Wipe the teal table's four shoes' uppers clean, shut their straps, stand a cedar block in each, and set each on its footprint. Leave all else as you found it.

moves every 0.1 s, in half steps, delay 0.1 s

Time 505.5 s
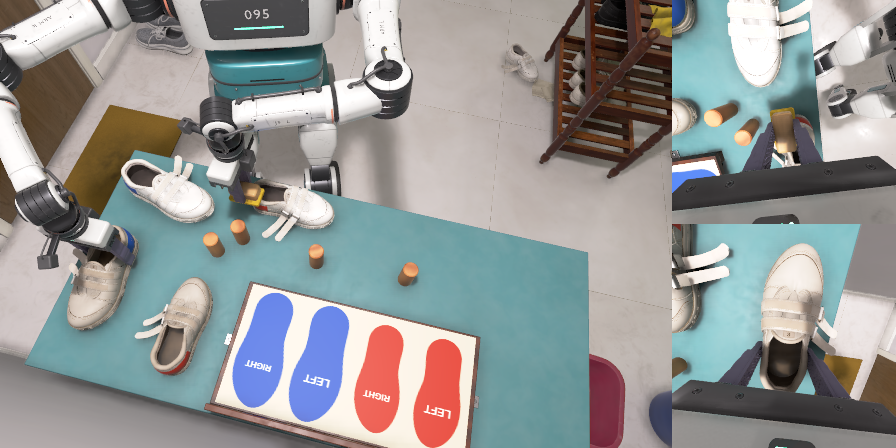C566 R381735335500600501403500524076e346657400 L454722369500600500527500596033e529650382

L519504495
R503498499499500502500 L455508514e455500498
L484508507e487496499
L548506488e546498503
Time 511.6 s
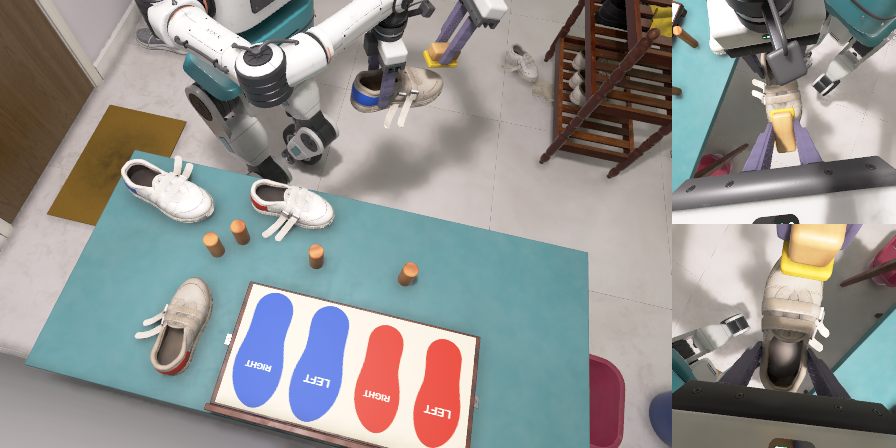C566 R535705430500600500525500403076e476642382 L569684438471595492475500597033e579643512

L499500497 B497500512
R499498497 L499500497 B502500503
L499500497 B511500499
B522500499
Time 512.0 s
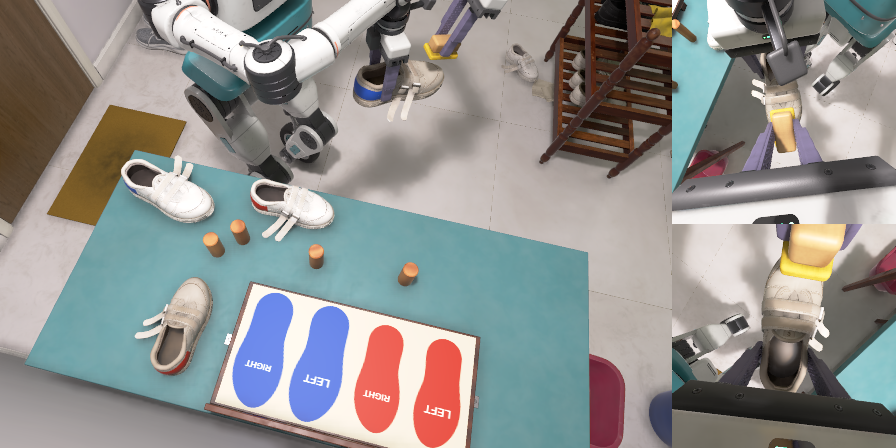C566 R536705432500600500528500404076e480642383 L570684442472596492472500596033e577643518

B532500500
B542500500
B550500499
B557500499
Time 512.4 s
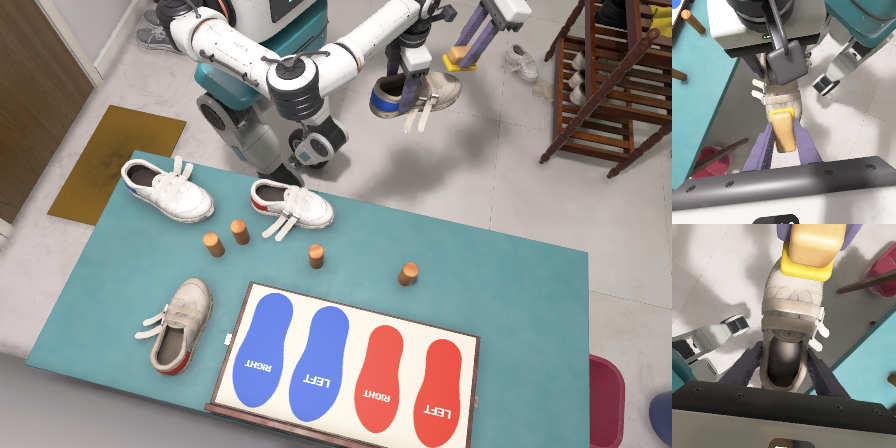C566 R548705423500600500528500404076e490642375 L581684431472596492472500596033e587643509

B561500499
B565500500
B567500500
B567500499
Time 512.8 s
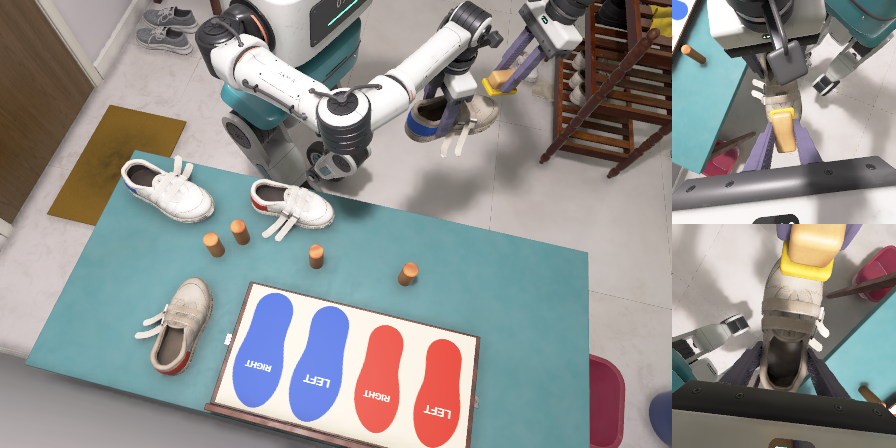C566 R569705405500600500528500404076e510642358 L602684414472596492472500596033e607643492

B564500499
B560500499
B555500500
B548500500
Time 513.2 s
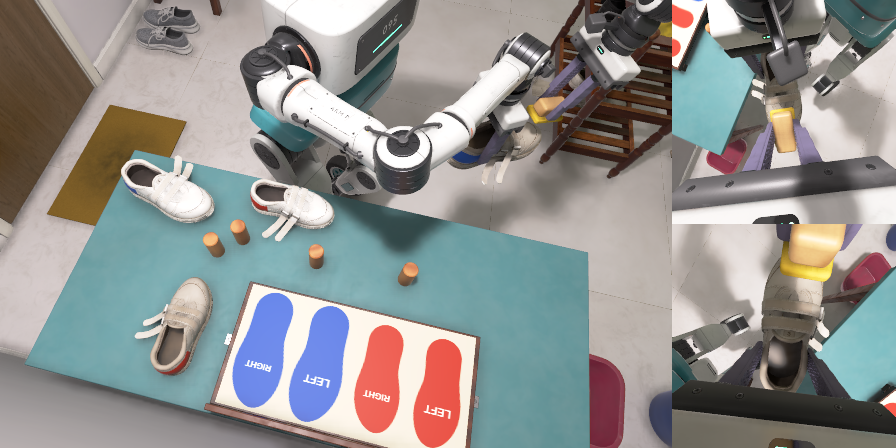C566 R590705387500600500528500404076e531642340 L624684396471595492473500596033e629643473

B540500500
B531500499
B520500499
B509500500
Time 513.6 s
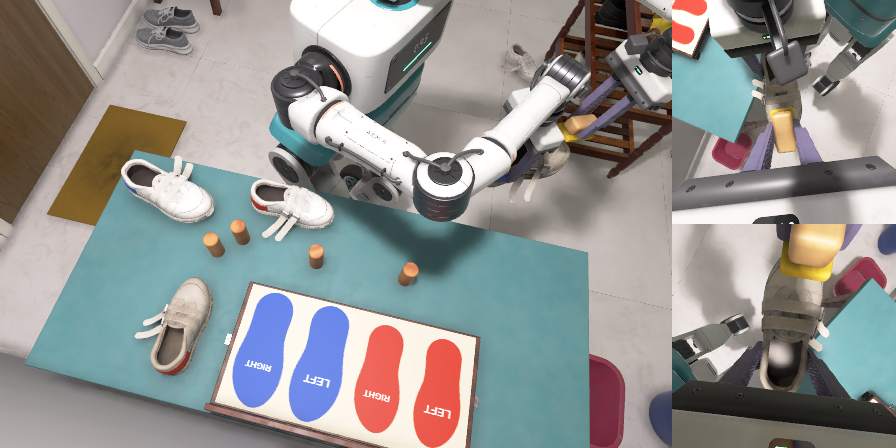C566 R603705376500600500528500404076e545642328 L636684385471595492473500596033e643643462

B502500495
B500500484
B500500469
R499500497501502498500 L499500497 B500500456
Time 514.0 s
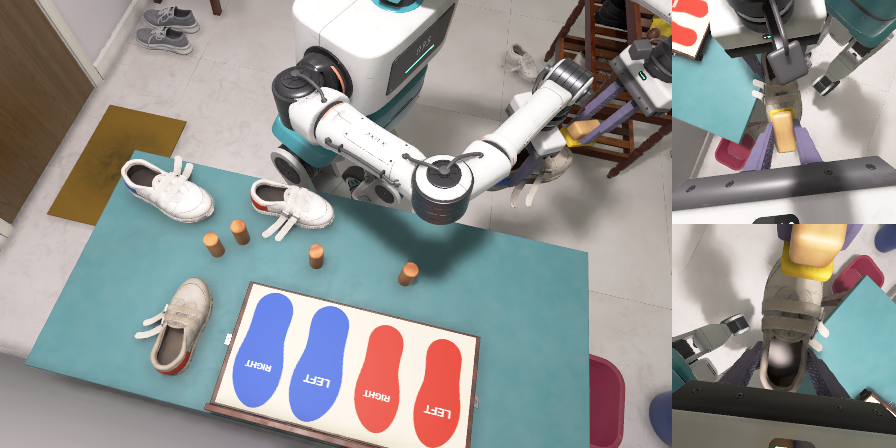C566 R602705374500600500526500403076e545642326 L636684382471595492475500597033e645643458

R499498497 B500500444
R498498499 L497500498 B500500435
R498498499500500500500 L499500497 B501500430
B501500428
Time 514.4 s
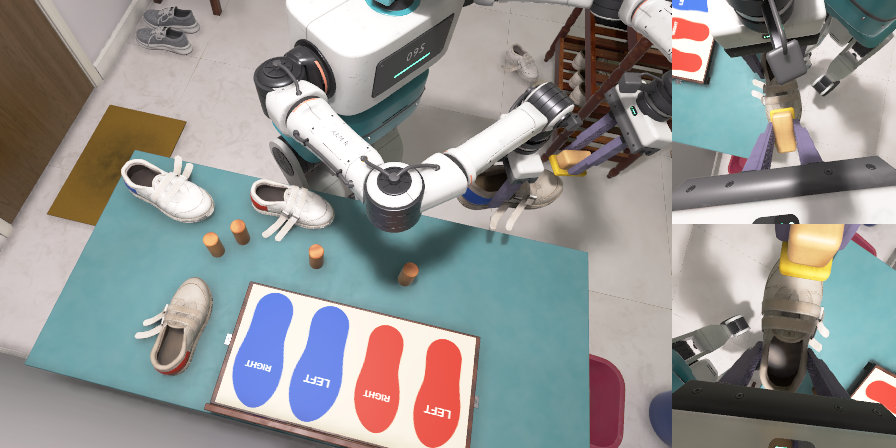C566 R591705362500600500509500400076e527642324 L626684364470595497491500600033e647643437

B500500429
R500498500 B500500433
L499498502498500499500 B500500440
B500500450
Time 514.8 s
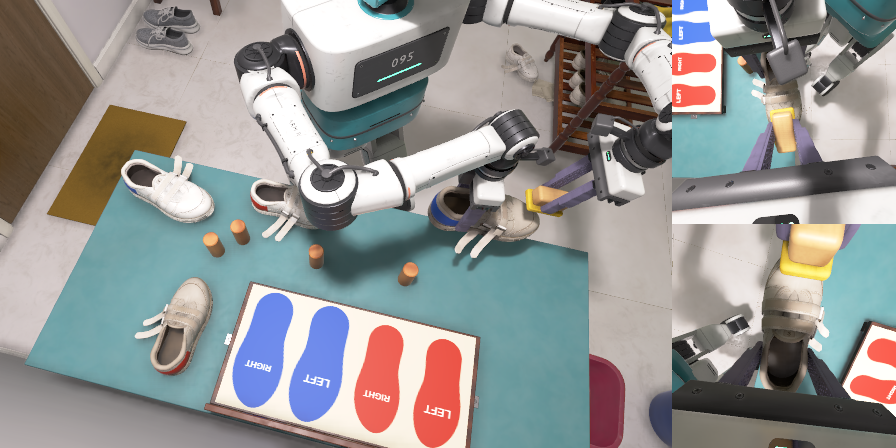C566 R572705347500600500485500401076e503642325 L606684341471596505515500599033e645643410

R502498501 B500500462
B500500476
L502500501 B500500490
R503498502 L503500502
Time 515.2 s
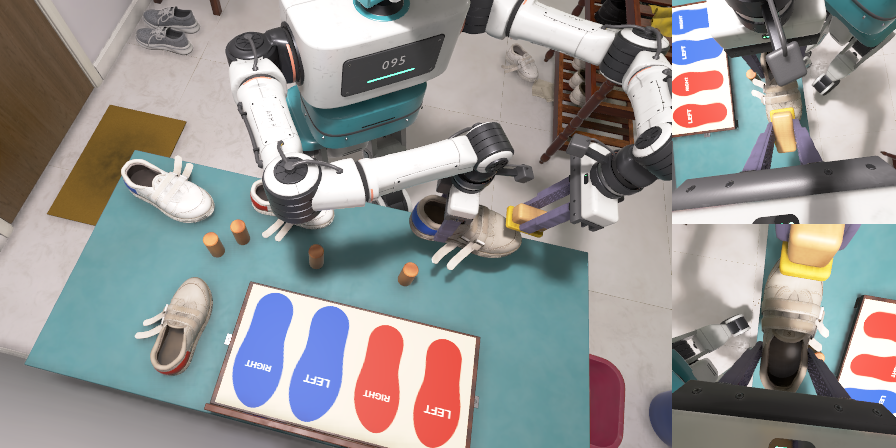C566 R563705342500600500475500403076e490642328 L596684333472596507525500597033e641643395

hold
hold
hold
R498514499 L500528504493500501500
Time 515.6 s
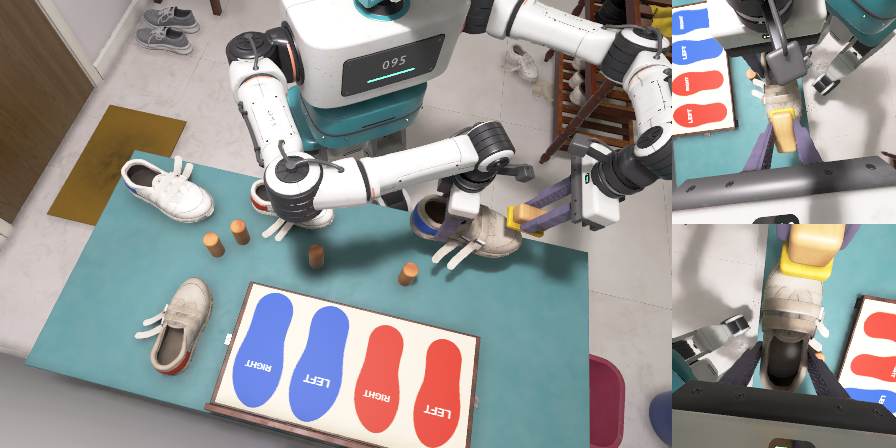C566 R564705342500600500475500403076e490642328 L597684333472596507524500597033e642643395

R498532499 L500558509486500504500
R499552497 L499570511485500506500
R499568497 L499566511485500506500
R497576498 L499566511484500505500
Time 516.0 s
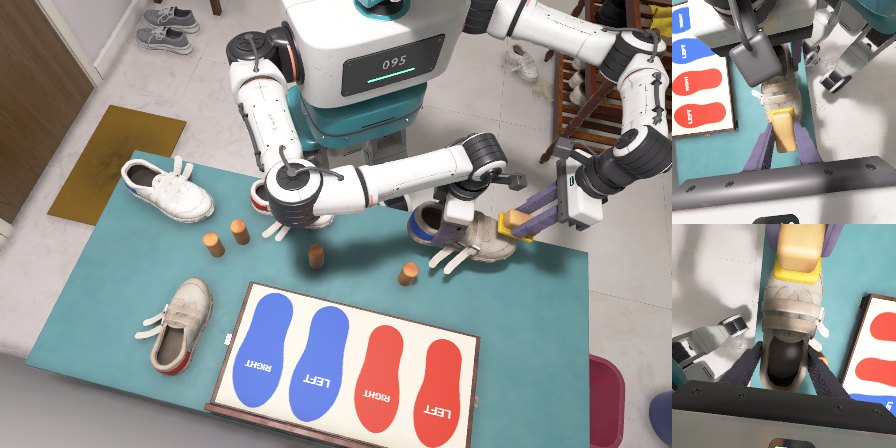C566 R563713342500600500475500403076e490646327 L597696335469595498524510597033e647649401

R498576499 L499566511484500505500e528532548
R500572500e499522497 L499566511484500505500e523528545
R502566501e503530499 L500566509484500505500
R502548501e502532501 L499566511485502503500e509524528
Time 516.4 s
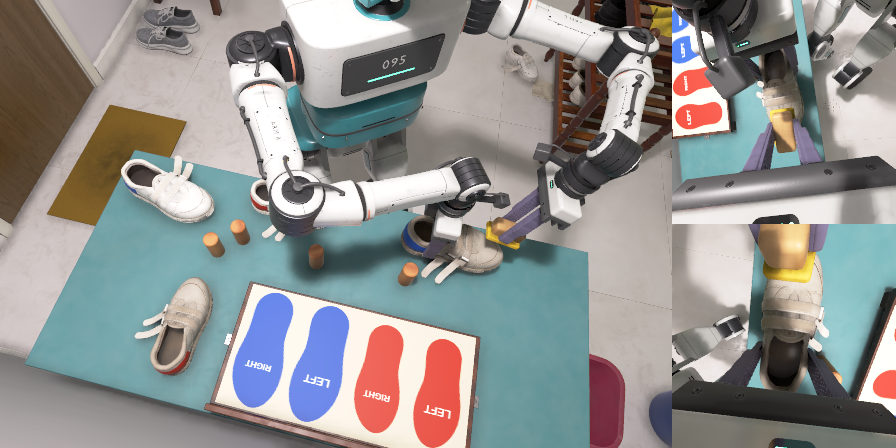C566 R563730342500600500475500403076e490653327 L596710337466593486524522595033e653657411

R500528500 L496564511486502504500e512526539
R501508498 L480544512489500503500
L463530513
L455514511
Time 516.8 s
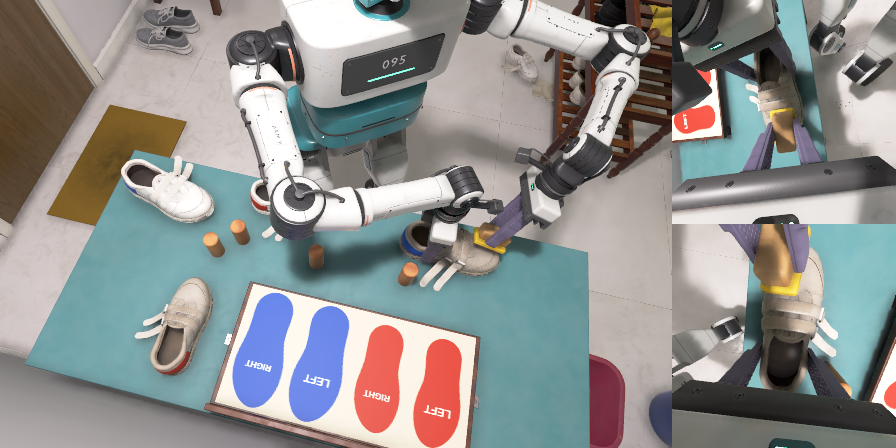C566 R563735342501600500475500403076e490658327 L593722340464591478524531592033e655663419

L463510509
R500500500500502500500 L511518497
L562534484
L594544475
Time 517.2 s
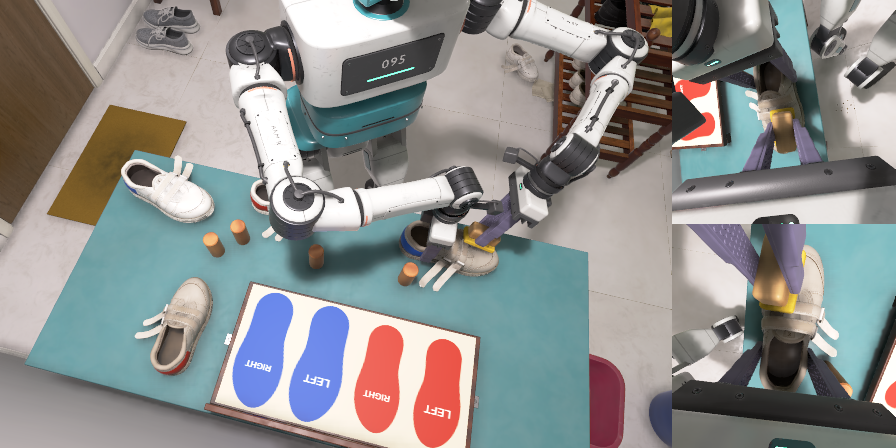C566 R563736342501600500475500403076e490658327 L591724340463590479524532592033e655664418

L586540477
L518514496
L446490515
L407478523e495486476
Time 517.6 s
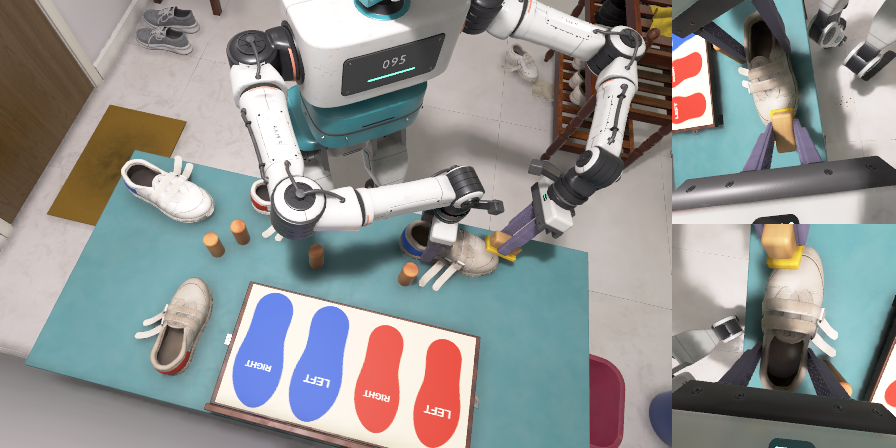C566 R563735342500600500475500403076e490658327 L601728337463590478523532592033e656666421

L415478521
R503500499 L481502505
L533516491
L575530480
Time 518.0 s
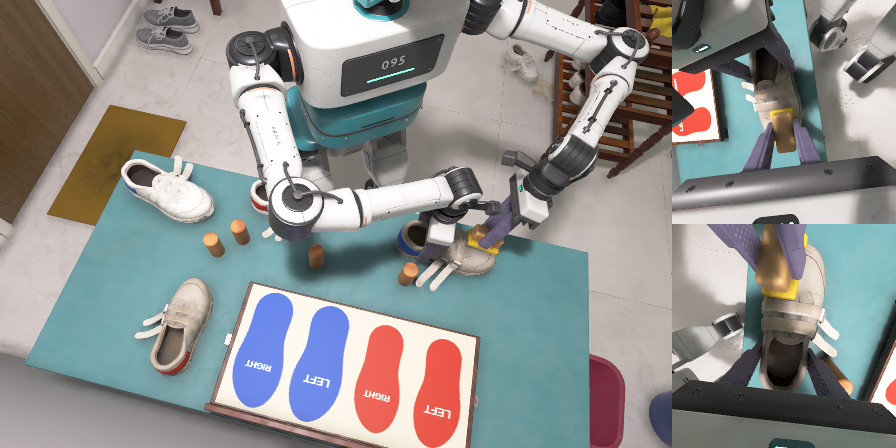C566 R562736342499600501475500403076e489658327 L592725339466591478524531592033e655664418

L582534480
L518512496
L447490514
L407476523
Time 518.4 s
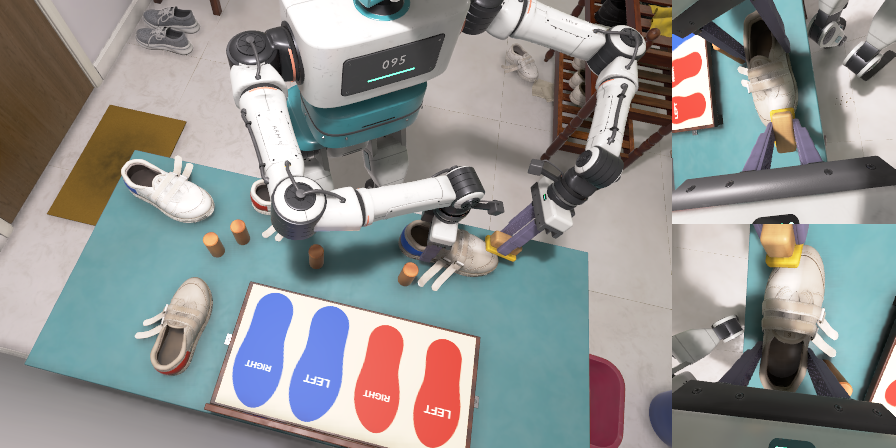C566 R563735342500600500474500403076e490658327 L601728337464590478523532592033e656666421

L415478521
L479500504e498496492
L531518490e502500508
L575532480
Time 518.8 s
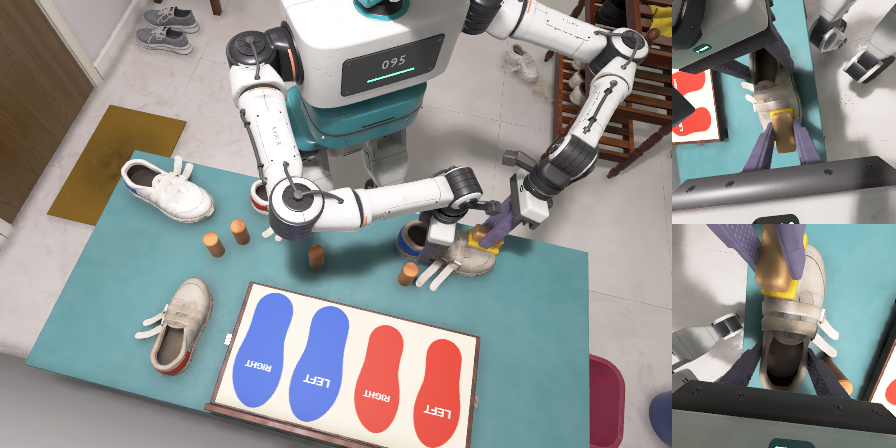C566 R562736342499600501475500403076e489658327 L592725339466591478524531592033e655664418

L584534476504498500500
L526514478523498492500
L470496481540500486500
L459494486532500488500
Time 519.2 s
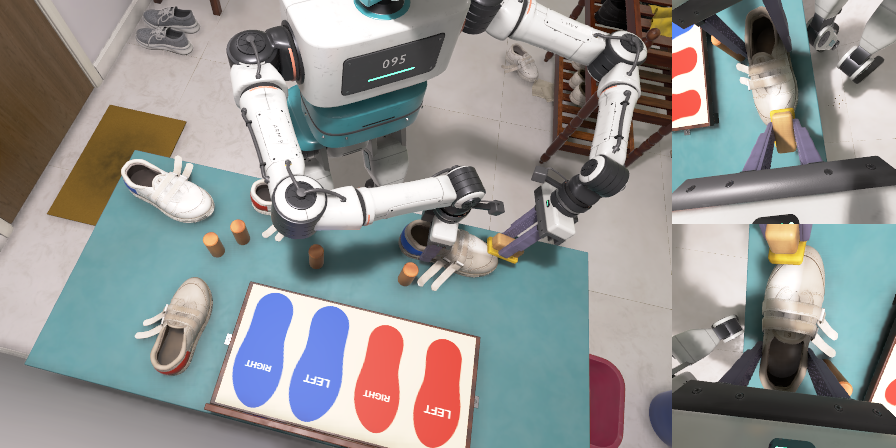C566 R563735342499600500474500404076e490658327 L603728335466593488524521595033e654665416

hold
L496508503
hold
L492506502507502499500
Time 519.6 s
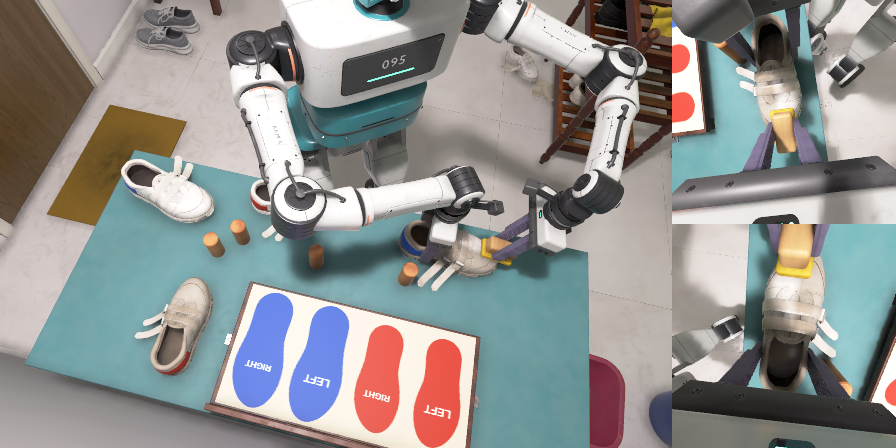C566 R563735342499600500474500403076e490658327 L599726334469595496524512596033e649663405

L466500495526502494500
L439494486544500490500
L427492482551500487500
L433494485551500487500
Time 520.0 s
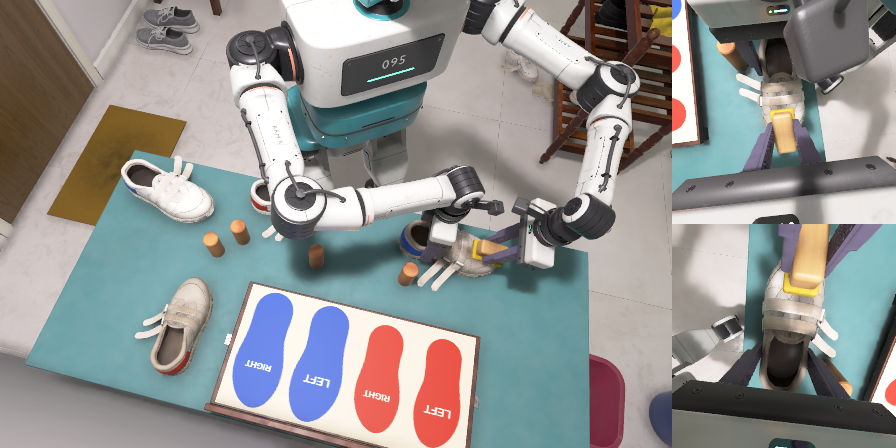C566 R563735342499600500474500403076e490658327 L591725331474595517524489596033e640662393

L475504484534500496500
L525520480
L572532478502500505500
L591536480
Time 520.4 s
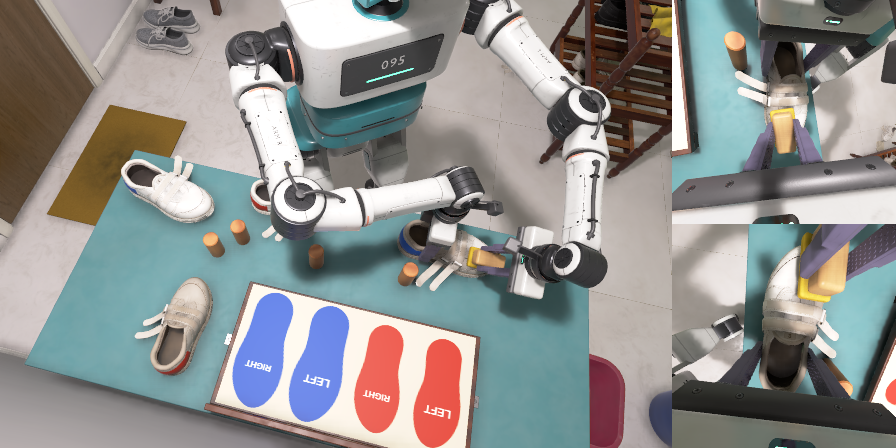C566 R563735342499600500475500403076e490658327 L593726327479591536524469592033e621661377

L532520495e497500501
L457498515e513492505
L412484526
L408480529
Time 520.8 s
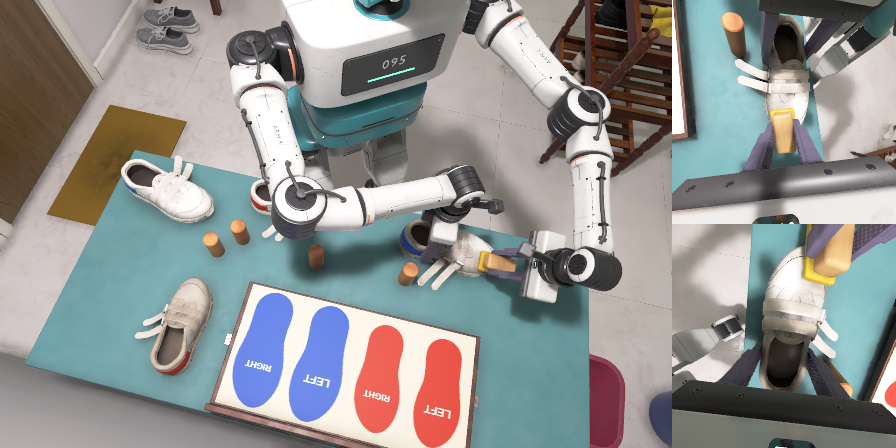C566 R563735342500600500475500403076e490658327 L594726327480591535523470592033e621661376

L467494514
L525514496
L569530484
L589536481
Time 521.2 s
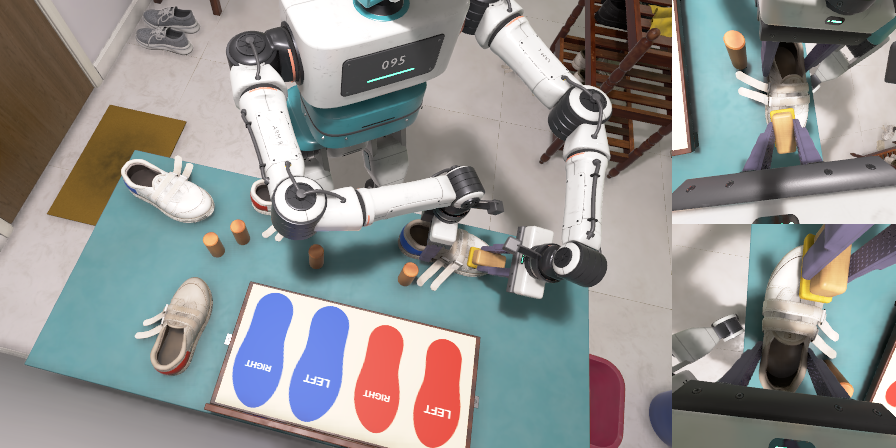C566 R563736342499600500475500403076e490658327 L590725328480591535524470592033e622661377

L534520496
L462498515e516492509
L412484526
L405478530
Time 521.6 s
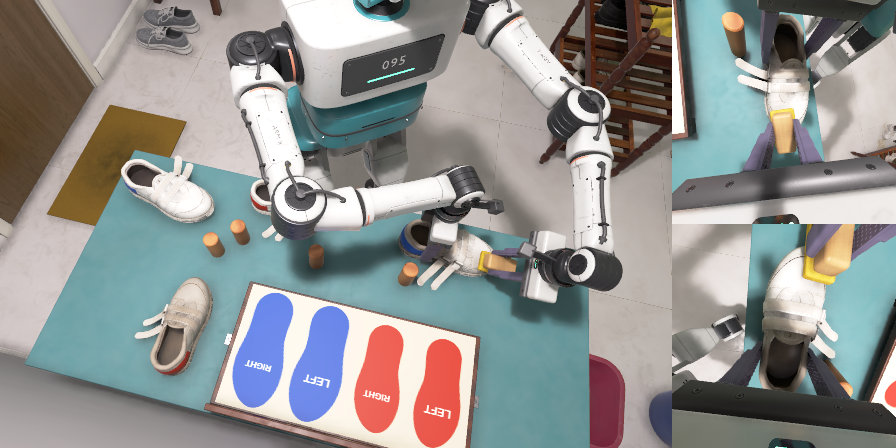C566 R563735342500600500475500403076e490658327 L594726327480591535523470592033e621661376

L465494513
L528514495
L571530485
R505500496499500497523 L591536480
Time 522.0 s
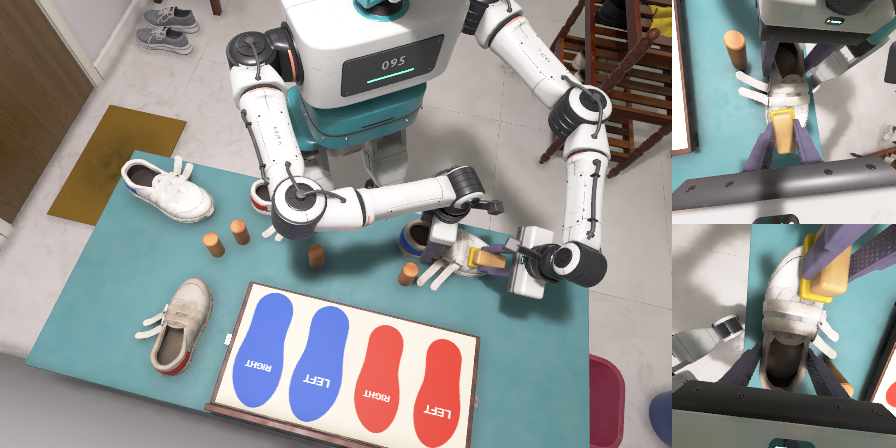C566 R563735342499600501475500403076e490659327 L593726327479591536524469592033e622661377

R502502497 L566520489
L530496496
L509472500
L502454501
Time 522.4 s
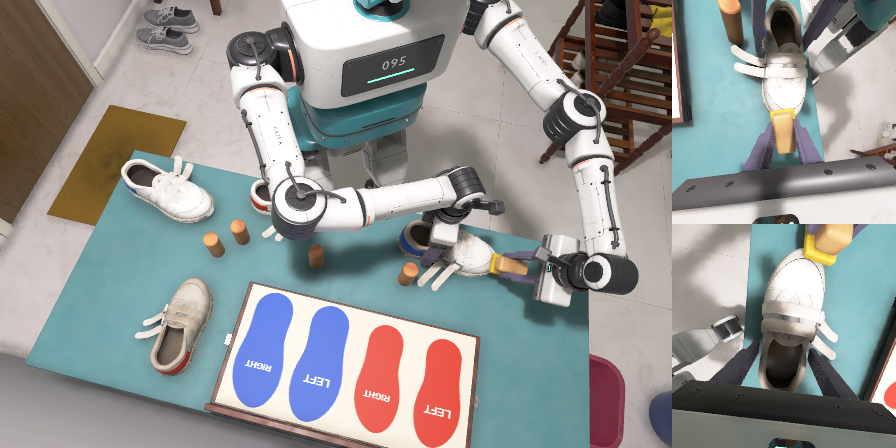C566 R563736342500600500475500403099e490658327 L604727325479591536524469592033e619662375

L500464500
L498486499
hold
hold
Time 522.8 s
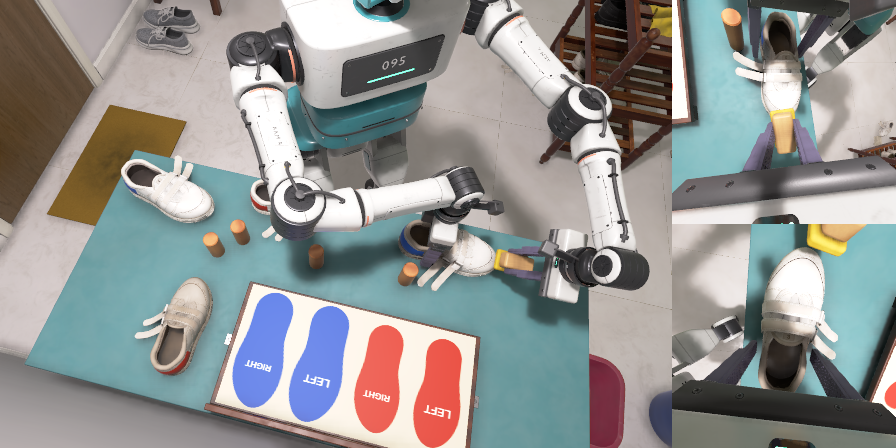C566 R563736342500600500475500403099e490659327 L604722325479591536524469592033e620659376

R500480500 L500480500
R500456500 L497460501
R498424499 L486438508497500498500e520464513
R494402499499502502492 L470430517495500497500e532458520
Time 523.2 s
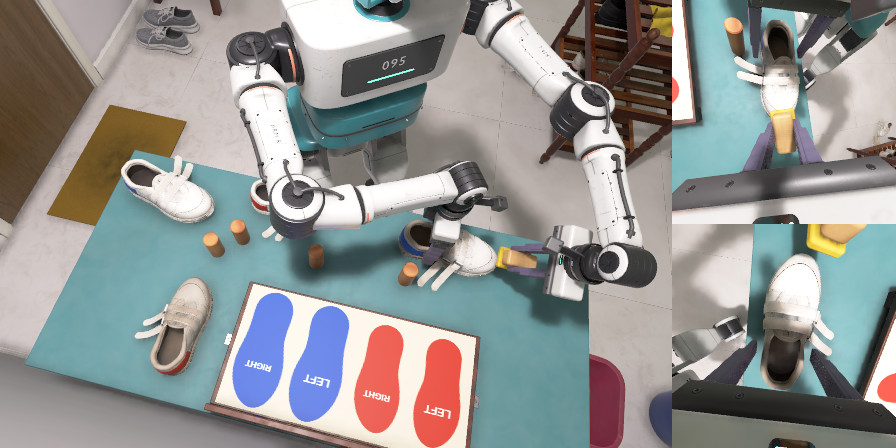C566 R563729342500600500475500403099e490656327 L603716325479591536524469592033e620657376

R477406492500508500500 L448448528490502494500
R457424483500514500500 L428476535485502494500
R433444472502520501500 L415492542483502493500
R407468462502530501500 L402498548483502490500
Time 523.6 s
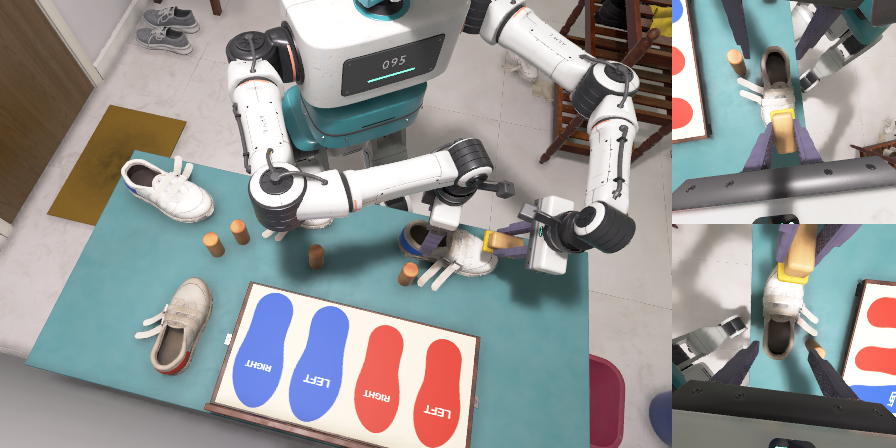C566 R556710339501600500468500405091e484646326 L591707331485595526523477595033e629650381

R387490453500536500500 L395508553481502489500e506490506
R379502450499538502500 L390518553480502491500e495490497
R379506450501538503500 L396524552480502491500
R380508449501538503500e383506524 L399526549481504489500
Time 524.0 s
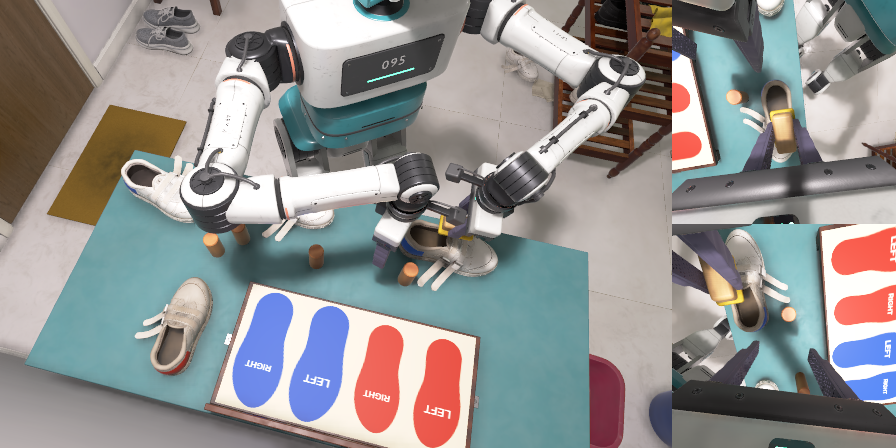C566 R532708329501600500444500417091e460645325 L568709342493599512523490597033e631648383

R378506448500540500500e384502536 L413522541484504491500
R377504449500540500500 L439514530490502494500
R379506450501538503500 L467508518495500497500
R381508451501538503500 L487504507
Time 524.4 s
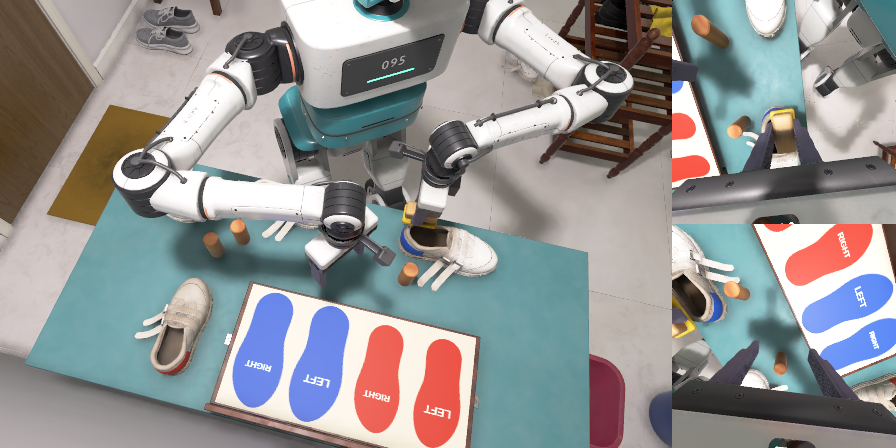C566 R509709319501600500424501435091e434647332 L553713350500600501525499597033e623647378

R380506449501538503500
R380504449499538502500 L500500500499500502500
R379506450499538502500
R379506450499540502500
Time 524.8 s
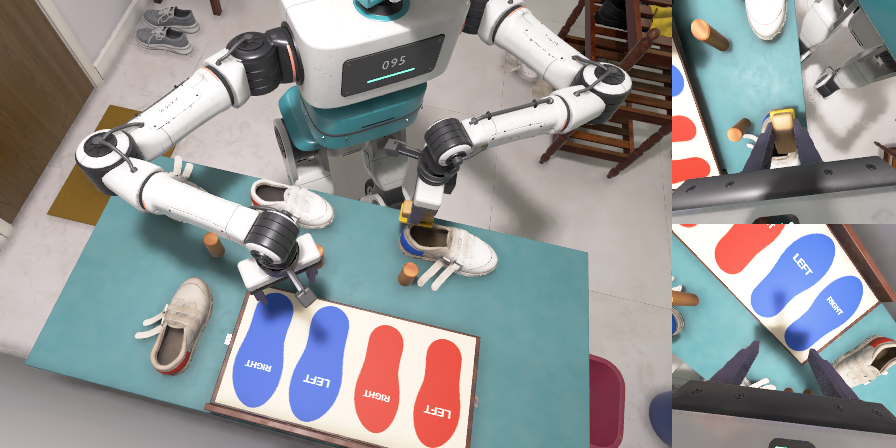C566 R479710307501600500407501462091e417651344 L551713351499600500525500597033e622647377

R380506449499538502500
R380506449499538502500
R380504449499538502500e478498531
R380504449499538502500
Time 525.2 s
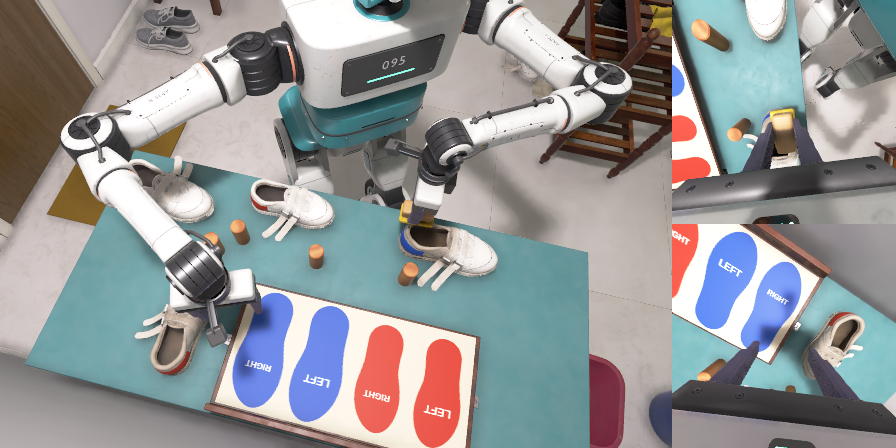C566 R453712296501600500400501491091e407653354 L551713351499600500525500597033e622647377

R381508450499538502500
R385514452499538502500
R408518460499530502500
R447526475499516502500
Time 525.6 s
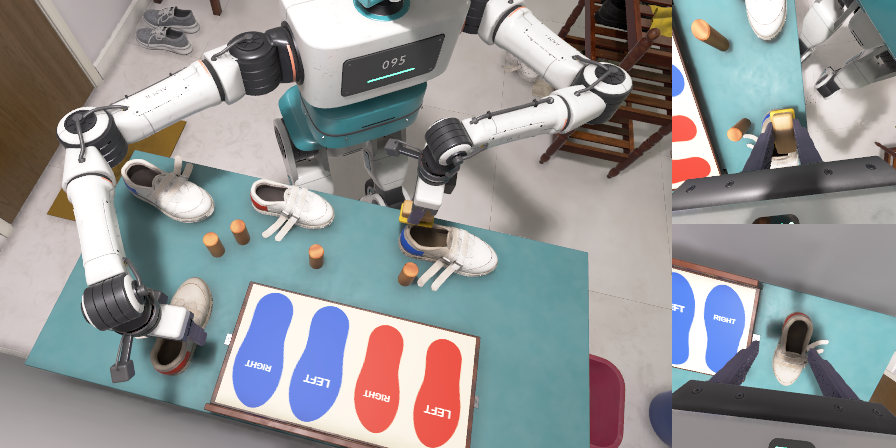C566 R427714286501600501402501519091e405653357 L551713351499600500525500597033e622647377

R479526488499506502500
R496514495
hold
R500500500
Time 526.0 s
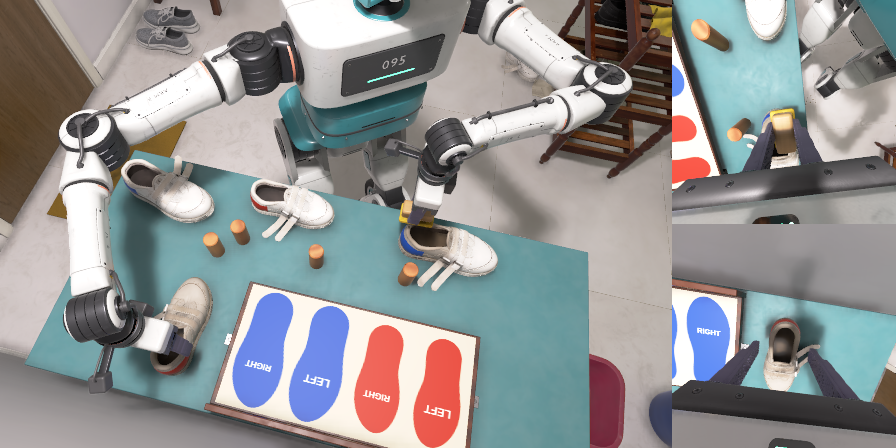C566 R423718283500600500403500524091e406654356 L551713351499600500525500597033e622647377

R500500500
R500506500 L505508498
R502518501 L516526495501502498500
R501536503 L528536491500504500500
R501554503 L535536490
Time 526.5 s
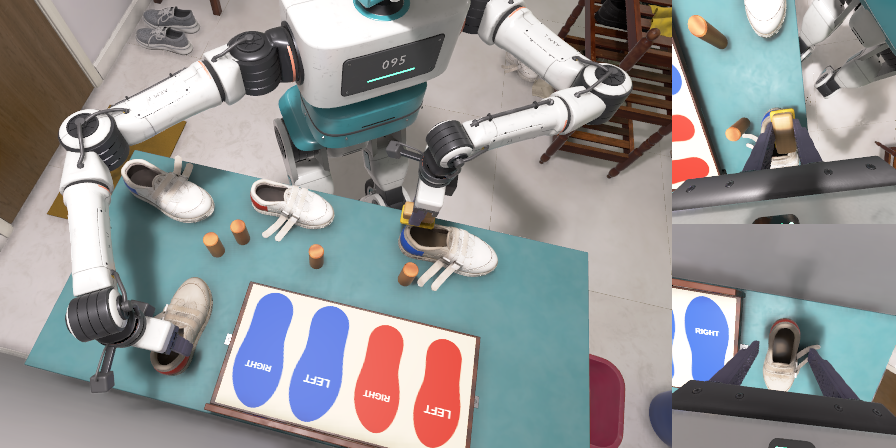C566 R423720284500600500403500524091e406654357 L553716350500600500525500597033e623648378

R501564503 L505526498
R500562500 L440514517
R499550497 L436512519
R498534499 L520510497
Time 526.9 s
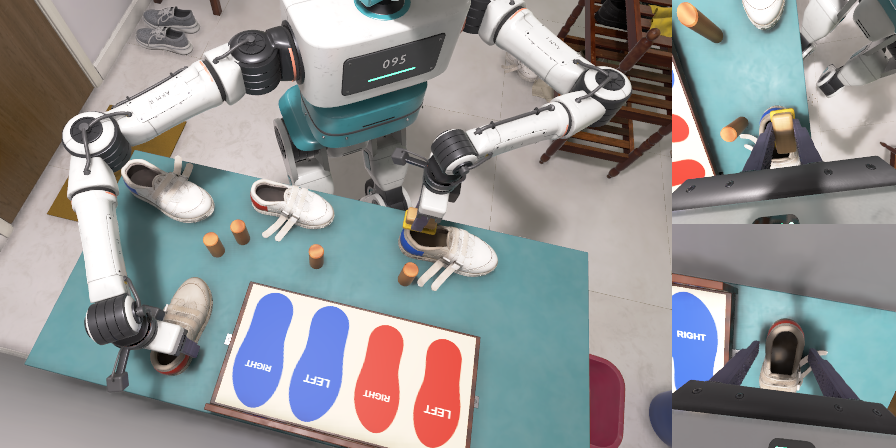C566 R423730284500600500403500524091e406657356 L554720349498600499526501597033e622651377

R502516501500502500460 L551508487
R504504500499502502460 L482510508e481500489
R499502497500500500460 L453512515
L521510496
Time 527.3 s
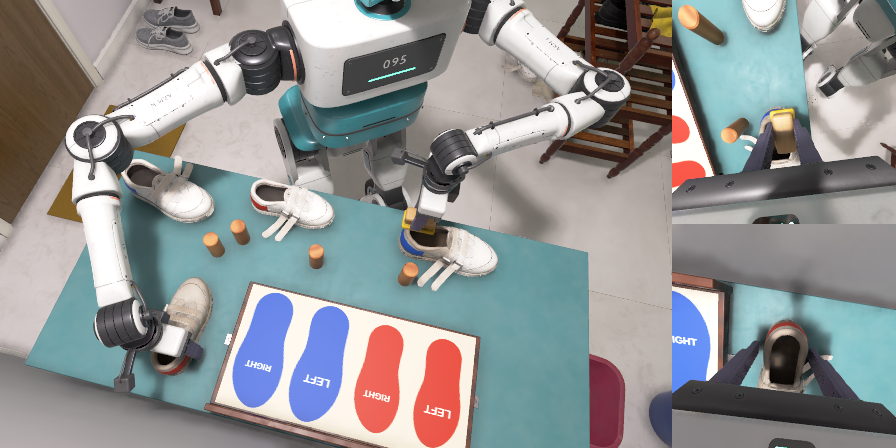C566 R423737284500600500403500525091e406658356 L554720349498600499526501596033e622651377

R500500500500500500460 L552508490
R504498500500500500490 L483510509
R500500500500500500490 L452512517
R496502500500500500490 L518510496
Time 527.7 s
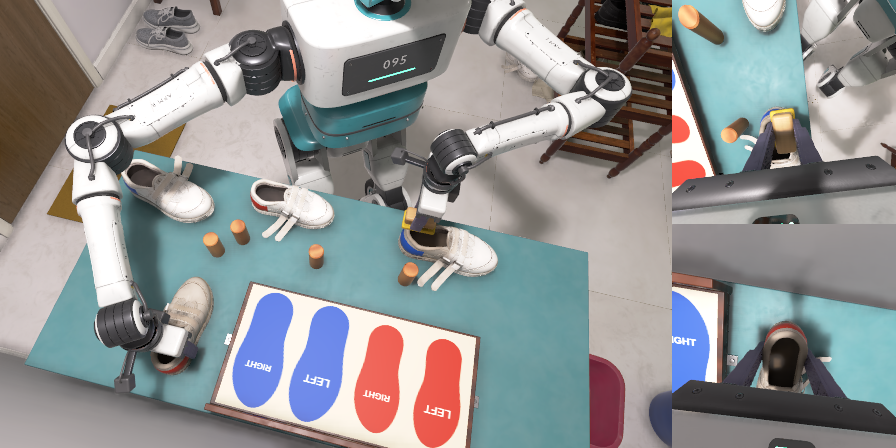C566 R423737284500600500403500524069e406658356 L552720350498600499526501597033e623651377

R500498500 L551508487
L484510507
L452512517
L520510497e508494507
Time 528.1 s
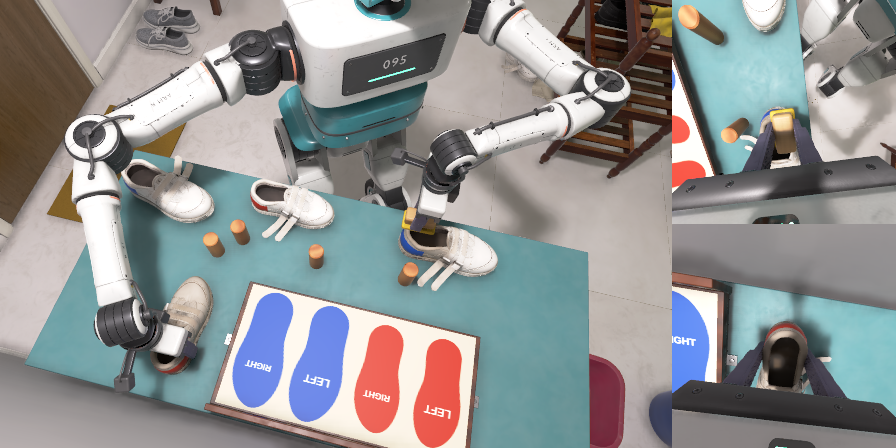C566 R423737284500600500403500524069e406658356 L554720349498600499526501596033e623652377

Re498494499 L574502470
L553490454
L507490447
L483508445
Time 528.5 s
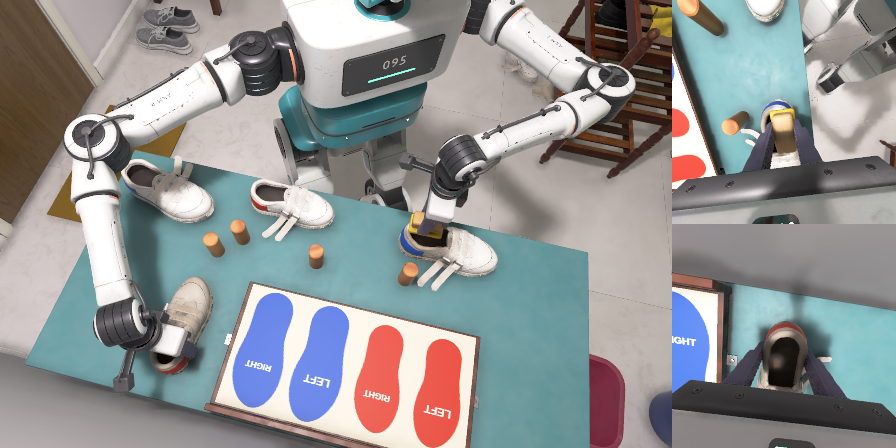C566 R423736284499600499403500524069e406657356 L558719345498600500526500596033e625650379

L460518461
L417514497
L429512513
L518510496
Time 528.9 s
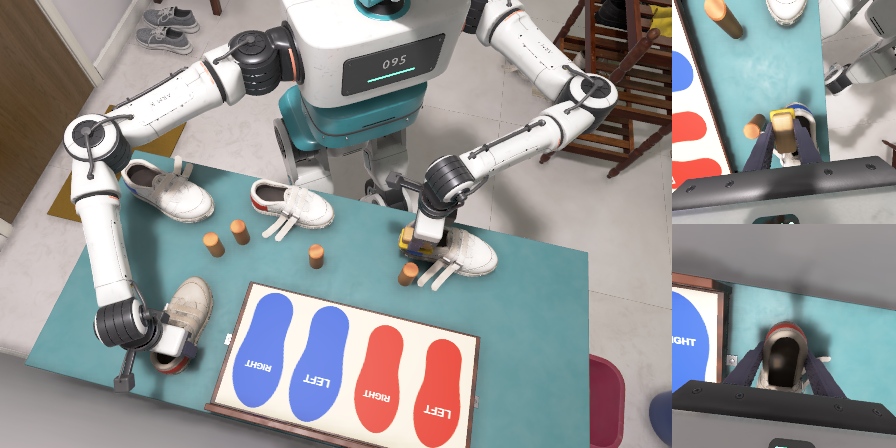C566 R423737284499600500403500524069e406657356 L548720338499600501526500596033e615651373

L552508488
L484510507
L453512515
L520510497
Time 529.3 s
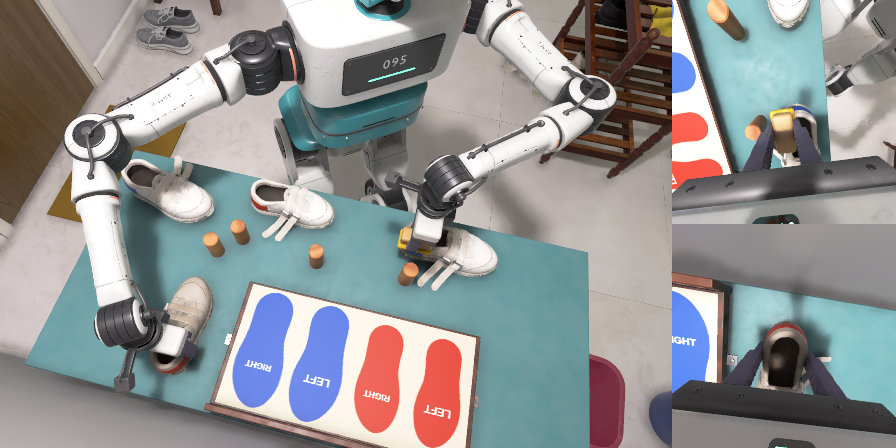C566 R423737284499600500403499524069e406657356 L548720338498600500526500597033e615651373

L552510488
L484510507
L453512515
L520510497e514494508
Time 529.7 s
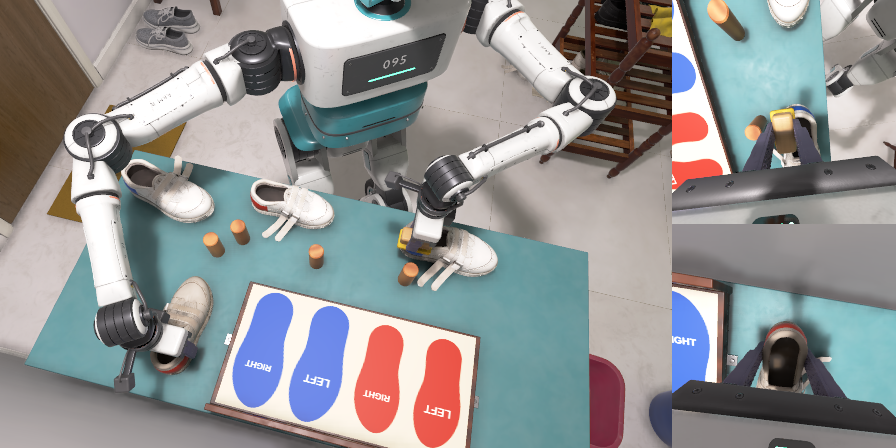C566 R423737284499600500403499524069e406657356 L548720338498600500526500597033e615652373

L552510488e539498517
Re500498500 L484510507
L453512515499500497500
L520510497
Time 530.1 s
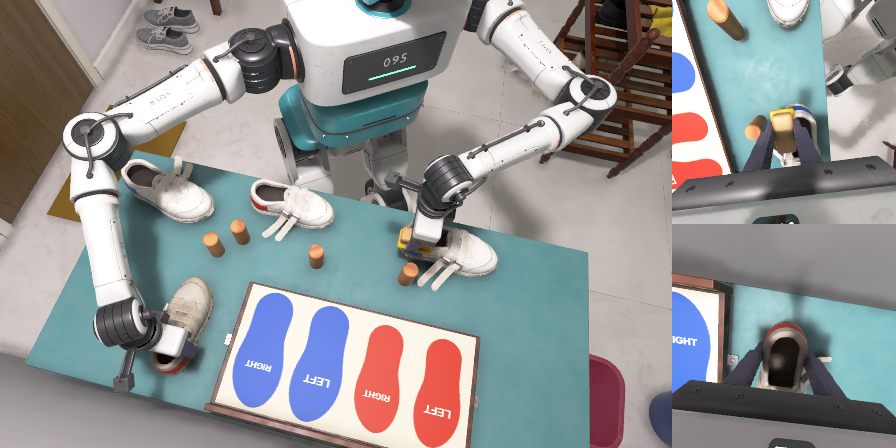C566 R423736284499600499403500524069e406656356 L548720338498600500526500597033e615651373

L577508481e554500526
R504496500 L562510487
L523512497
hold
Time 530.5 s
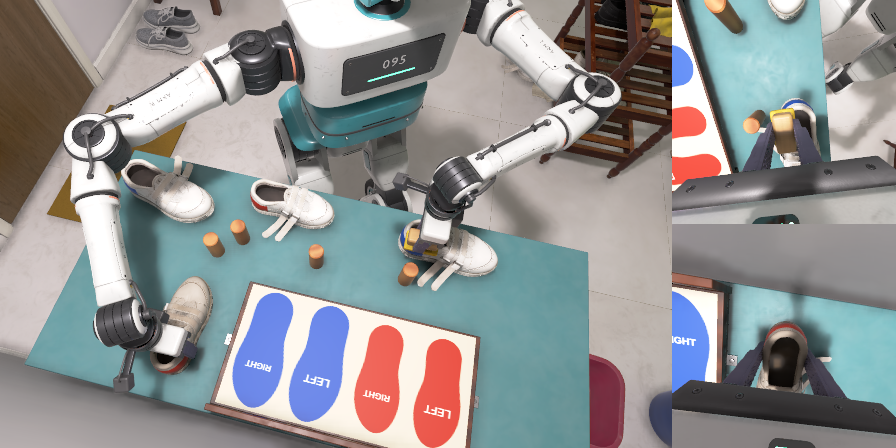C566 R423737284500600500403500524069e406657356 L554720336498600500526500596033e620651376

hold
hold
hold
hold
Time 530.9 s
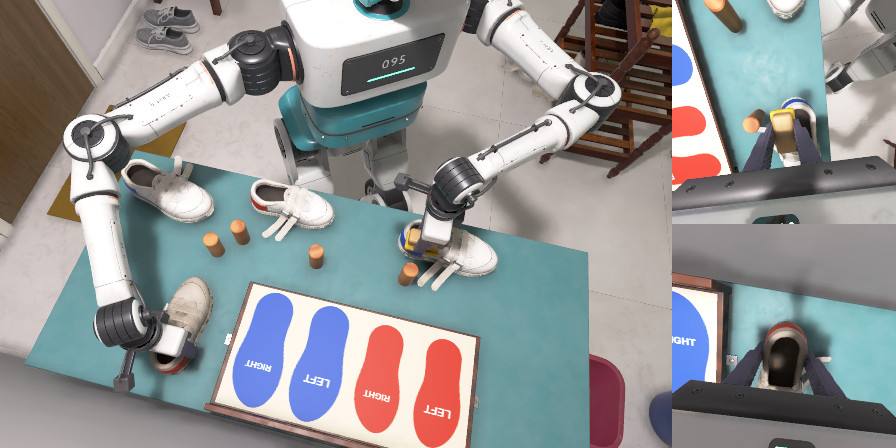C566 R423737284500600500403500524069e406657356 L555720336498600500527500596033e620651375

hold
R514482503 L504492500
R528466511 L504468500
R544464520501502498500 L496428500498496499500
R546476524 L485410498498490503500
